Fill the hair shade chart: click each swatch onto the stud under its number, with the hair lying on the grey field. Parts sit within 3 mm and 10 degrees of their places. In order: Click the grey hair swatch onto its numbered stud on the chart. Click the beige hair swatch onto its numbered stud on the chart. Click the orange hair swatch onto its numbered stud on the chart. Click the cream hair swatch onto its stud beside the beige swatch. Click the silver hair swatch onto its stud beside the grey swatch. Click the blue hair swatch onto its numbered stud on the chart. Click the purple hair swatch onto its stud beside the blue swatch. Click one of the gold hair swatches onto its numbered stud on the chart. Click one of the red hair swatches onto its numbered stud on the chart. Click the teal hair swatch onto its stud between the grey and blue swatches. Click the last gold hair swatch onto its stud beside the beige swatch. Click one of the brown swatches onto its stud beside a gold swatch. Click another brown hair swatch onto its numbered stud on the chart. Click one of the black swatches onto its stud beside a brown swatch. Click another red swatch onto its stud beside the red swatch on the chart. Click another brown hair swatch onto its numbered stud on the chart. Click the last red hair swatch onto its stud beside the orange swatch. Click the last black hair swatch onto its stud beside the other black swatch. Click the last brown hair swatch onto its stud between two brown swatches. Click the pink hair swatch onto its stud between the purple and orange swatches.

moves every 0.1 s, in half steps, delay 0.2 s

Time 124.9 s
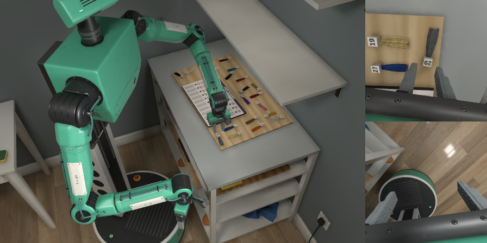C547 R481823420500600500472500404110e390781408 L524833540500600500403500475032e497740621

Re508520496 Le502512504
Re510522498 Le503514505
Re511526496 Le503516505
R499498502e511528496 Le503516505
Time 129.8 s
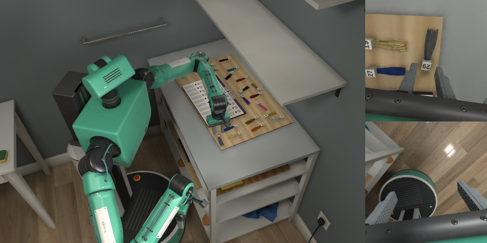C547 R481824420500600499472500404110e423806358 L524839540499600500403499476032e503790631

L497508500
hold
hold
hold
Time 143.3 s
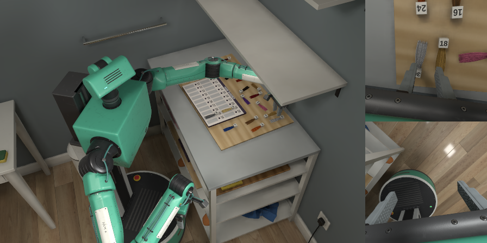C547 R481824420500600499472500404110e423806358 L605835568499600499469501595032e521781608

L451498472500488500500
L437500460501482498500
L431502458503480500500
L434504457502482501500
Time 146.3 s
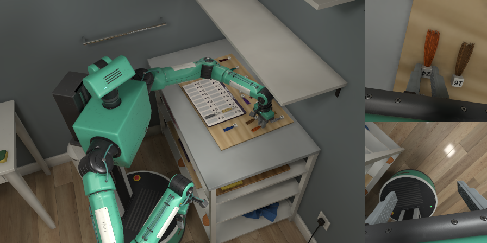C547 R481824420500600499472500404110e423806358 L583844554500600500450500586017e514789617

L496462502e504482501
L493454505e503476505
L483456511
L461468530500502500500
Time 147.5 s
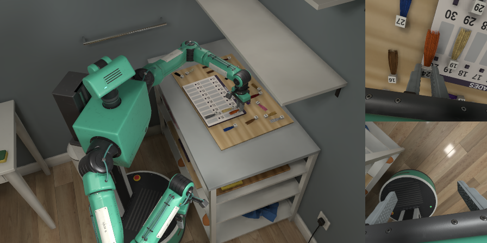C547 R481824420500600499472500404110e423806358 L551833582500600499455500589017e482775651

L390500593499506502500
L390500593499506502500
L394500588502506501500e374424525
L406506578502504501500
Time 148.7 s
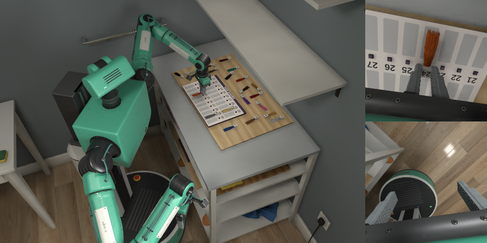C547 R481824420500600499472499404110e423806358 L507836619498600499462500592017e434745663

hold
L500498497
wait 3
L496504499
L494510498
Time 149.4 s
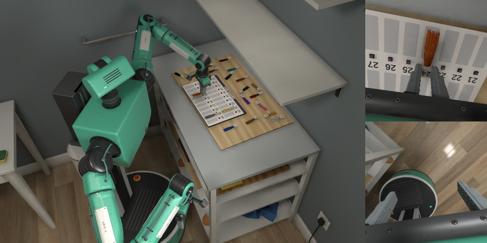C547 R481824420500600499472499404110e423806358 L507836618498600499462500592017e435746663

L495512496
L497512497
L497516500
L499518502
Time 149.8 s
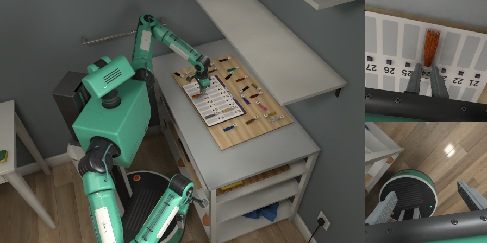C547 R481824420500600499472499404110e423806358 L507839618498600499462500592017e436746663

L497522500
L498526499
L497528500
L497526500
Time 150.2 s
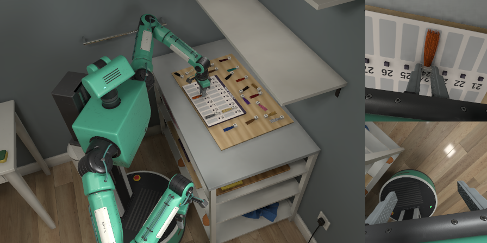C547 R481824420500600500472500404110e423806358 L507841618498600499462500592017e437746663

L497516500
L497506500
L497498500
L497492500
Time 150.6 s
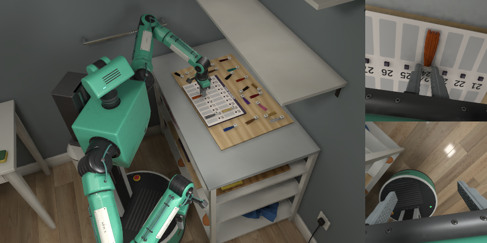C547 R481824420500600499472500404110e423806358 L507841618498600499462500592017e437746663

hold
hold
hold
hold
L497492497500500500510
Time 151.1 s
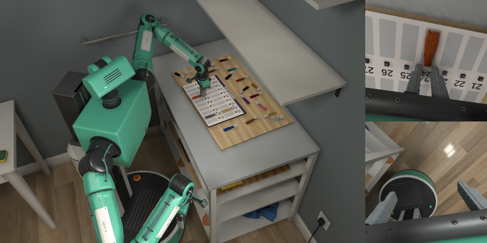C547 R481824420500600499472499404110e423806358 L507841618498600499462500592017e436746663

L497492497500500500508
hold
L497496500
L499492502
L498482499
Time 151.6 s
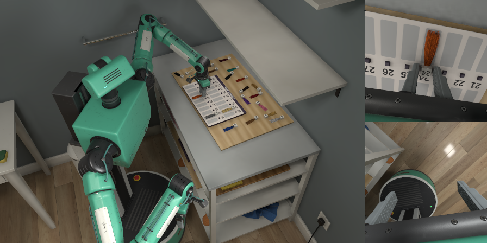C547 R481824420500600499472499404110e423806358 L507840618498600499462500592025e436746663

L496474502e486502501
L494470510501498498500
L484476534501492498507
L473488563500486500500
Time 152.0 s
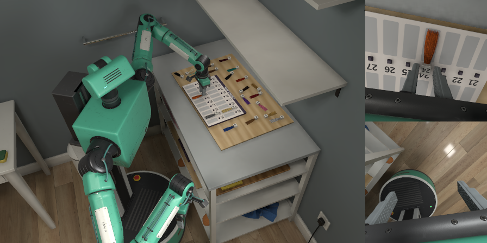C547 R481824420500600499472499404110e423806358 L507836619498600499462500592025e433745663

L458496596500480500500
L448498624501474498500e420460483
L444498638501468498500e419470481
L442500640501468498500e432480482
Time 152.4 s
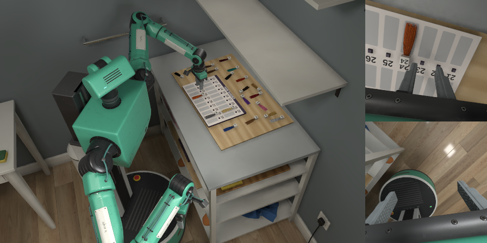C547 R481824420500600499472499404110e423806358 L500834635498600499451500587032e418737661

L447502628501472498500e448486485
L452506609503476500500e464494490
L465508578503482500500
L480508546503490500500
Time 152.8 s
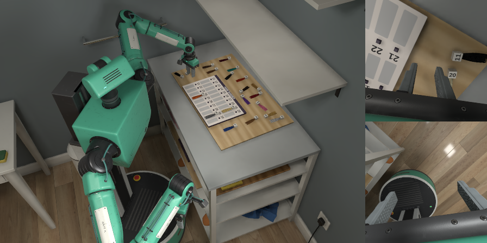C547 R481824420500600499472499404110e423806358 L489834663500600499433500574032e406734657

L492504519
hold
L498498499500500500500
hold
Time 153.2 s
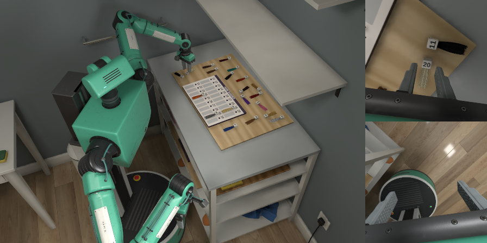C547 R481824420500600499472499404110e423806358 L485836672500600500428500569032e405735657

hold
L497508497
L495516496
L495524496
L496530499498498499500
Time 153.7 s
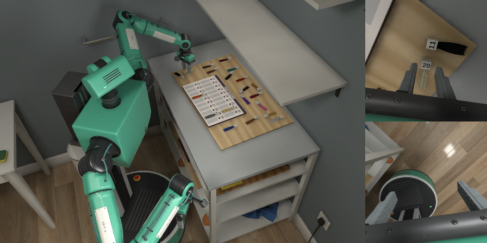C547 R481824420500600499472499404110e423806358 L485838672500600500428500569032e406735657

L498524499
L498514499500500500468
hold
hold
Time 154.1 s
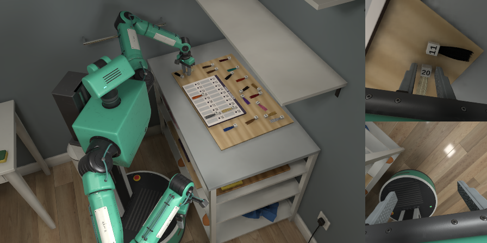C547 R481824420500600499472499404110e423806358 L484843672500600500427500569032e408737658

hold
hold
L498496499
L498490499
L498476499
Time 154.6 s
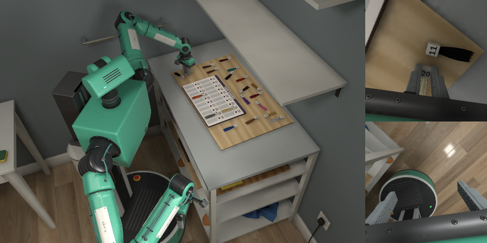C547 R481824420500600499472499404110e423806358 L484843672500600500428500569017e408737658

L498464499
L501458493500496500500
L509458484501486498500
L525470461500466500500
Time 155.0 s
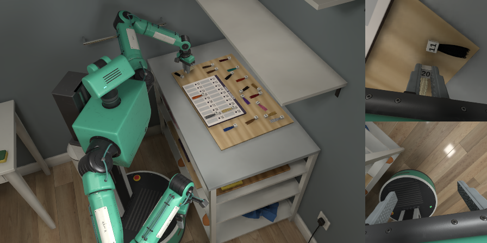C547 R481824420500600499472499404110e423806358 L485837671500600500427500568017e406735657

L544484435500446500500
L561494413500428500500
L569496399498416499500e568512516
L575498393500410497500e577524518
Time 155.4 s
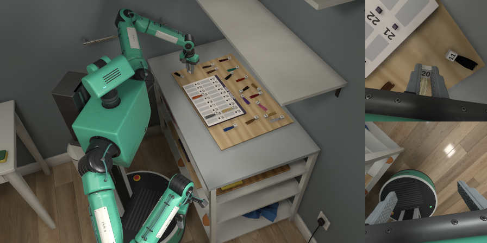C547 R481824420500600499472499404110e423806358 L494833659500600501407500536017e413732658

L576498391501408498500e583536520
L574498390500408500500e592548518
L574498390498408499500e599560513
L576498389498404499500
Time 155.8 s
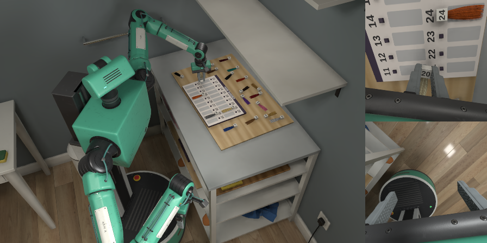C547 R481824420500600499472499404110e423806358 L509833638500600502402500478017e425737661

L577498387500402500500
L578498385500402500500
L578498385498402499500
L580498384498402499500
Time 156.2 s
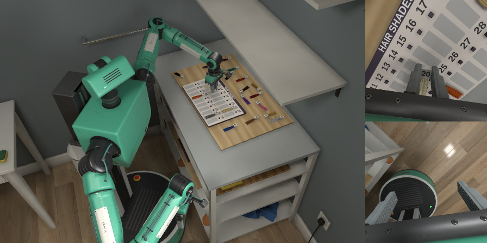C547 R481824420500600499472499404110e423806358 L528833611498600502447500415017e454756662

L578500385499402502500
L569504399499412502500
L557510414498426499500e586556444
L539510441500450497500
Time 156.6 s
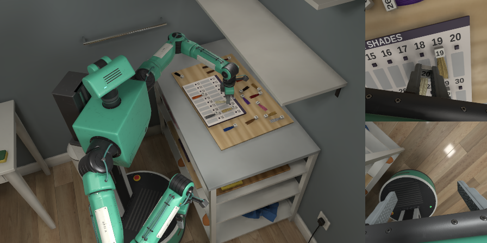C547 R481824420500600499472499404110e423806358 L545834588497600500514500401017e479776652

L519508469501474498500
L505506488500488500500
L500502497
L500498500498500499500
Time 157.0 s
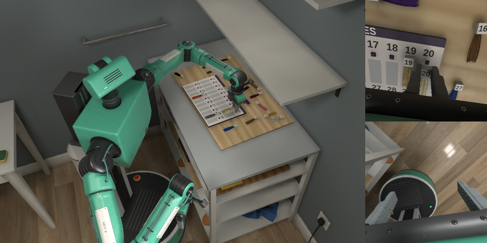C547 R481824420500600499472499404110e423806358 L551836579497600500538501407017e487781647

hold
hold
L499500502
L500502503
L503506503
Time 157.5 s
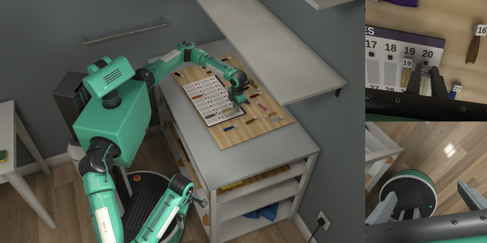C547 R481824420500600499472499404110e423806358 L551836579498600499538500408017e487781647

L503508503
L502510501
L498512499
L498516499
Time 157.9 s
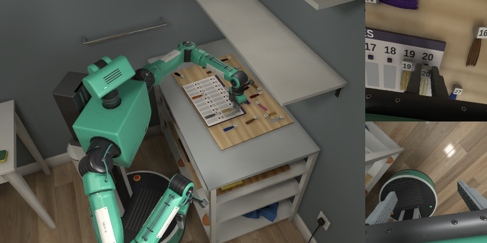C547 R481824420500600499472499404110e423806358 L552838580498600499538500408017e487781647

L497518500
L499520502
L499526502
L499530502
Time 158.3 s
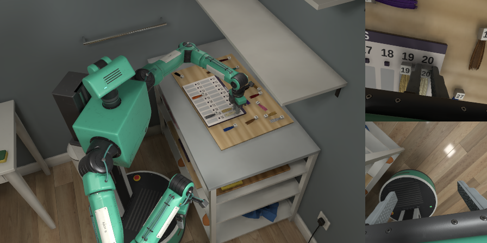C547 R481824420500600499472500404110e423806358 L552841580498600499538500408017e487782647

hold
L499520502
L499510502
L499502502
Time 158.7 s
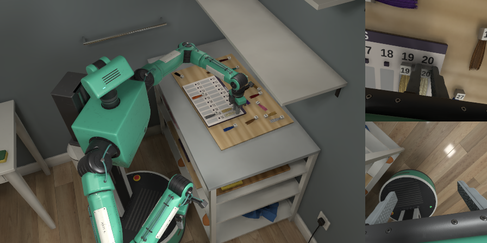C547 R481824420500600500472500404110e423806358 L552841580498600499538500408017e488783646

L499494502
L499492502
hold
hold
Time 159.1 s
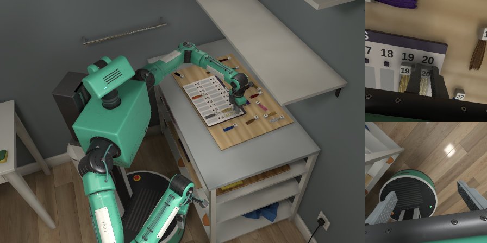C547 R481824420500600499472499404110e423806358 L552841580497600499538500408017e487783646

hold
L498492499500500500510
L498492499500500500508
hold
hold
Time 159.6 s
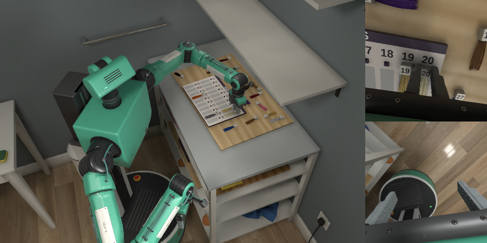C547 R481824420500600499472499404110e423806358 L552840580497600499538500408026e487782646

L497496500
L497484500
L501474498
L508470496
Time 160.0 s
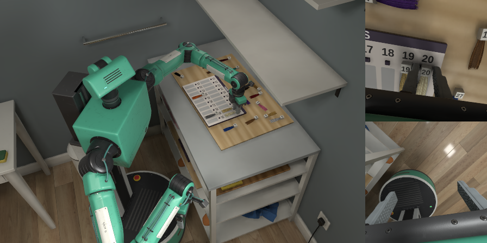C547 R481824420500600499472499404110e423806358 L552839580497600499538500408025e487782647

L522474492500502500507
L558482484501504498500
L594492475501504498500
L625500467501506498500e585522415
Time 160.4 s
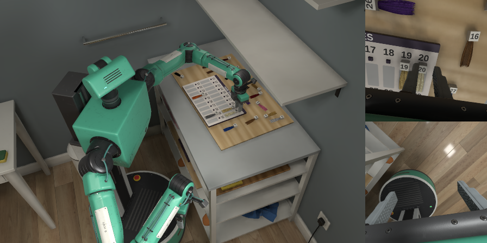C547 R481824420500600499472499404110e423806358 L559834579498600499537500407032e492783643

L646500463500506497500e593516396
L654498460501508496500e595508378
L646500461501508496500e590500369
L626504465501506496500e576490373
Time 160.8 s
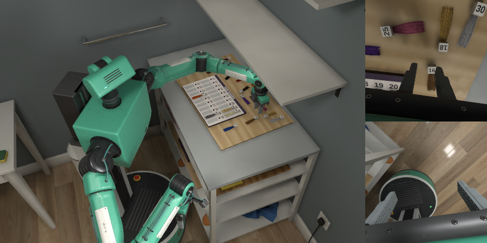C547 R481824420500600499472499404110e423806358 L585834572498600499534500406032e506786629

L597508475503504497500e559482387
L558506487
L528504495501502496500
hold
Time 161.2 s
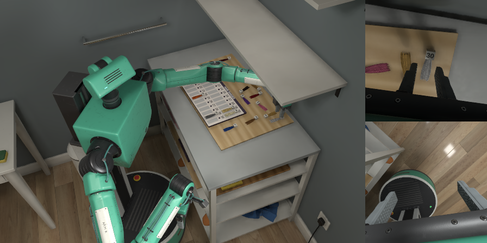C547 R481824420500600499472499404110e423806358 L610836566499600500529500404032e524784600

hold
hold
L503508503503500497500
L508518506502500494500
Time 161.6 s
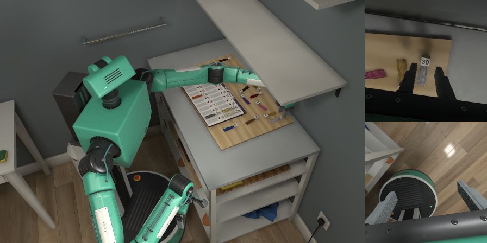C547 R481824420500600499472499404110e423806358 L612836566500600500529500404032e524784599

L506528505
L502532504500498497500
L499524502
L499514502501500498468
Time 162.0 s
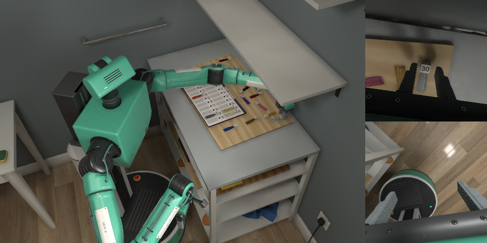C547 R481824420500600499472499404110e423806358 L613842567503600501529500404032e524786598

hold
hold
hold
hold
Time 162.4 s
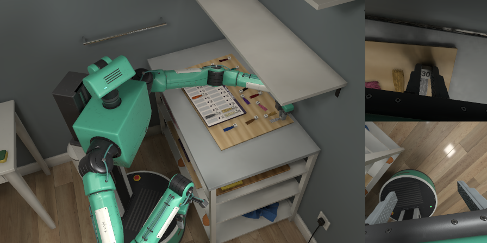C547 R481824420500600499472500404110e423806358 L613844567504600502529501404017e524787598

L497496500
L497490500
L497476500
L496464499
L490456499
L479456500
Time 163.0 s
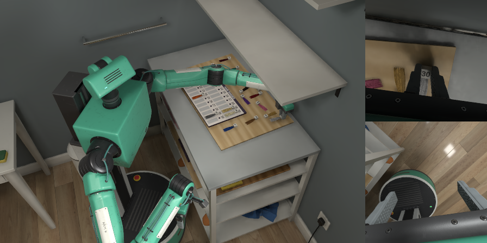C547 R481824420500600499472499404110e423806358 L613841567504600502529501404017e524786599

L451468503499498502500
L418482504
L387494507499496502500e450510594
L366498510497496503500
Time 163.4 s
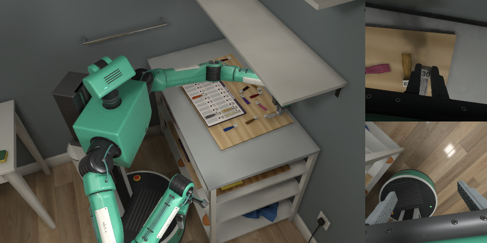C547 R481824420500600499472500404110e423806358 L603833567503600502530500405017e519786610

L356498509498496506500
L353498507498494506500
L354500505499494504500
L354500505499496504500
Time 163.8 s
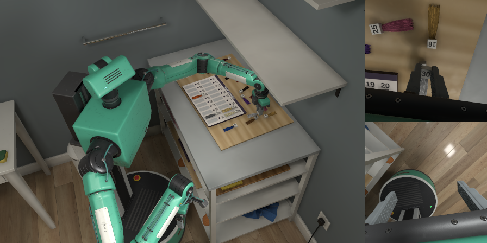C547 R481824420500600499472500404110e423806358 L574833568502600501533500406017e504787631

L356502507499496504500e436476564
L359504506499496504500e437468559
L376508505499496504500
L398512503499496504500
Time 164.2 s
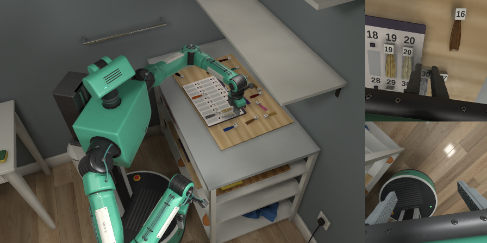C547 R481824420500600499472500404110e423806358 L543833570500600500536500407017e489782645

L436512501
L467510501
L487506500499500502500
hold
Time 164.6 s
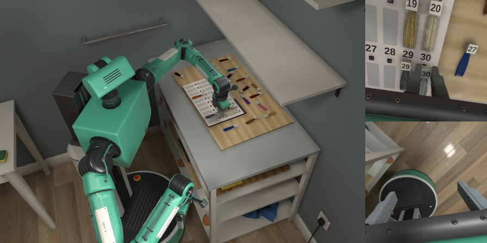C547 R481824420500600499472499404110e423806358 L529836570499600500538500408017e483779650

hold
hold
L500504503500498500500
L500510503
L500512503
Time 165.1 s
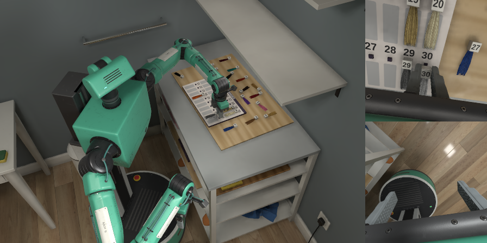C547 R481824420500600499472499404110e423806358 L528837570498600499538500408017e482779651

L500512500
L498516499
L497518500
L497522500
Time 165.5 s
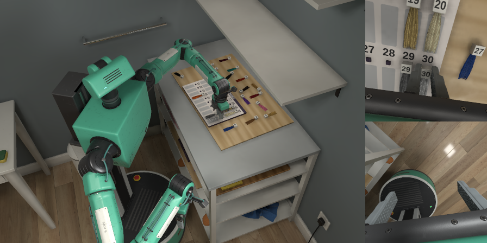C547 R481824420500600499472499404110e423806358 L528840570498600499539500408017e482780650

L499528502
L499528502
L499526502
L499516502
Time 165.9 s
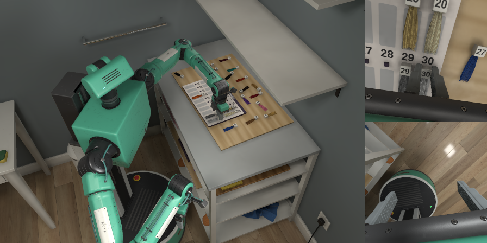C547 R481824420501600500472500404110e423806358 L528841570499600500539500408017e482780650

L499506502
L499498502
L499492502
hold
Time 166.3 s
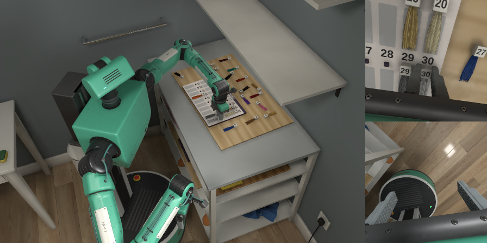C547 R481824420500600499472500404110e423806358 L528841570499600500539500408017e482780650

L497492500
hold
L497492500
hold
L497494500499500502510
L497494500499500502508
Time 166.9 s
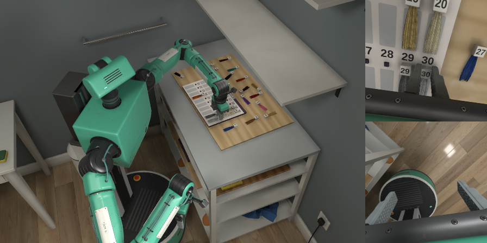C547 R481824420500600499472499404110e423806358 L529840570499600499539500408017e482780651

hold
hold
L498496499
L498484499
